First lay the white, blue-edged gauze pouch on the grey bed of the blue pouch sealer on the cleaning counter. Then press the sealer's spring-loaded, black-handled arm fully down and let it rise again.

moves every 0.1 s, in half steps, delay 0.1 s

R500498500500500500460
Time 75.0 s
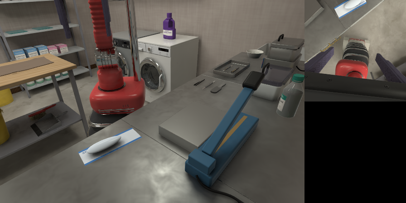C530 R445529417499600500400499499128

R500504496500492500460
R502512487501482497460
R506526477503466496500
R506538465503450494500
R507546458502440492460
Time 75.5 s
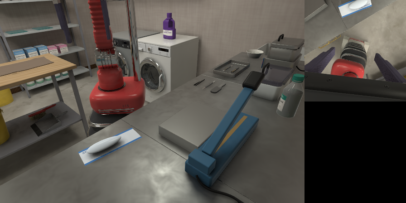C530 R445533414501600501402501482117

R505550454502436490468
R507550453500436491500
R507550453500436491500
R510550454499434489500
R507552453498434488500
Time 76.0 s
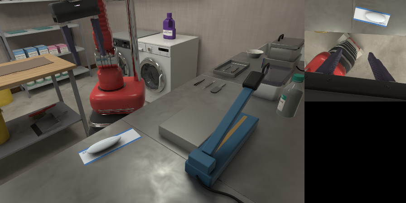C530 R447547402507600506428509432080

R507552453496434488500
R506552452496436488500
R508552451495436487500
R509556448494436485500
R509558445493434486500
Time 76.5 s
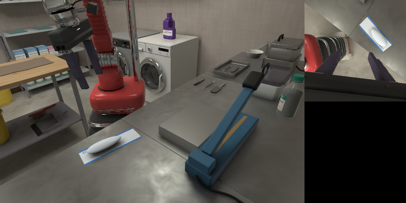C530 R449561389514598511479513403080

R509562441493434486500
R509566436492436484500
R510572429492438484500
R511574426490442485500
R510572425491450487500
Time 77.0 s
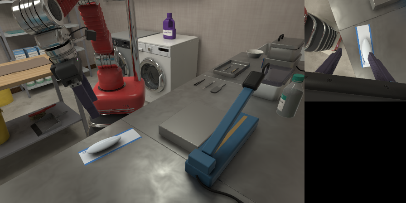C530 R452578373519597515536507407080

R509560436492462489500
R508546451494476492500
R503526471495488496500
R501510488
hold
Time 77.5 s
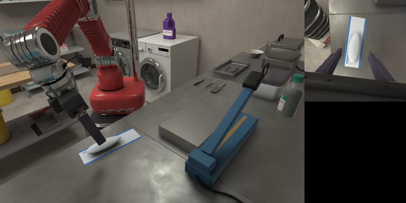C530 R454591360523596517559500419080

hold
hold
hold
hold
R501494502
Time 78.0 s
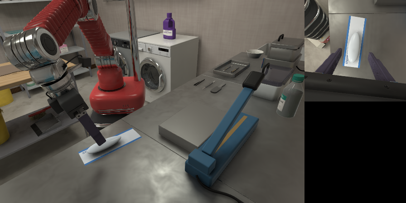C530 R454591360523596516558500419080

hold
hold
hold
R504512507500500500484
R509526513
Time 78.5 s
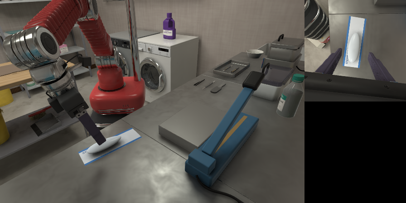C530 R454590360523596516558500419080

R514538518
R514544518
R513544516
R511538512
R508530507
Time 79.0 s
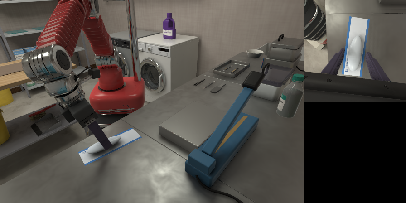C530 R457601364523596516558500419064

R506524506
R504514503
hold
hold
R499498503501500502468
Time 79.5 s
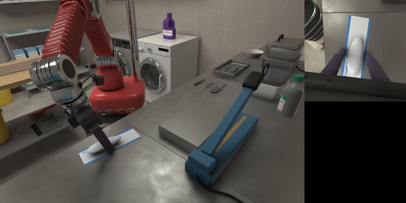C530 R458606365523596516558500419064

hold
R501498502500500500500
hold
R500496500
hold
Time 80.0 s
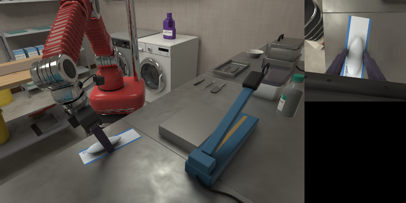C530 R458606365522596516558500419048

hold
hold
hold
hold
hold
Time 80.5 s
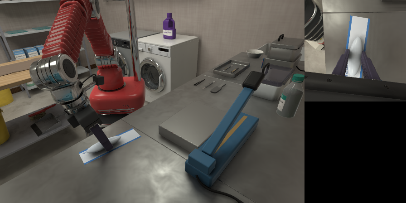C530 R458605365522596516558500419035

hold
R504478503500500500495
R508454502500500500504
R520424508498506501500
R533408514499514503500
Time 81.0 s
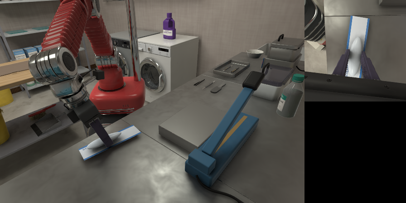C530 R459600365522596516558500419034

R559416525500530504504
R580438535501546506500
R597466542501558506504
R600484544498562505500
R603496545497564504504
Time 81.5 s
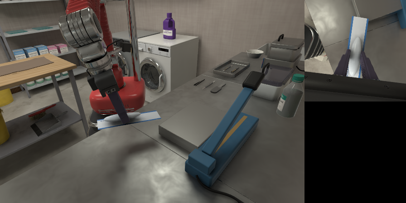C530 R477585373522597507525501403030

R601496546498566501500
R601498546500568500504
R602498543499568498500
R606500541498566496500
R607502536497564495504
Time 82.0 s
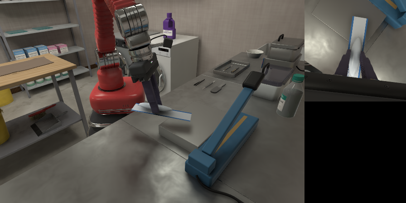C530 R504585385520598492467499405028

R608510524498558492500
R603514511498548492500
R583516499499534494500
R558514494500520496500
R530506493498510496500
